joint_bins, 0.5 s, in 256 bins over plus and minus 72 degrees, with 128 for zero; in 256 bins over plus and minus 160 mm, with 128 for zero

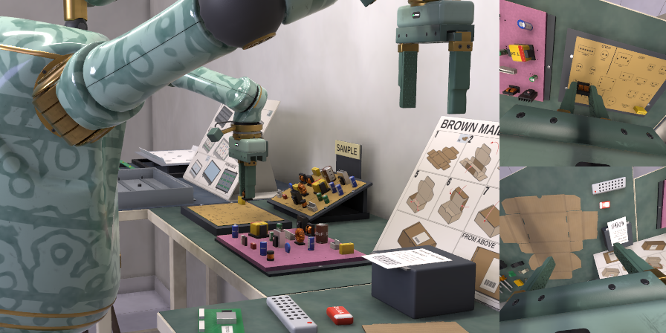R joints 139 58 -109 78 -126 138 147, 508 -425 322, 0 0 -100, 0 100 0, 110. L joints 121 58 -121 110 121 -87 80, 475 302 84, 0 0 -100, -10 99 0, 23. Torso joints 264. Base. Camera 26 -1262 374, 28 95 -14, 96 -28 0

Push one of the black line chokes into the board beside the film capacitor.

128 128 128 128 128 128 128 255 123 150 130 111 126 124 94 1 128 128 128 128
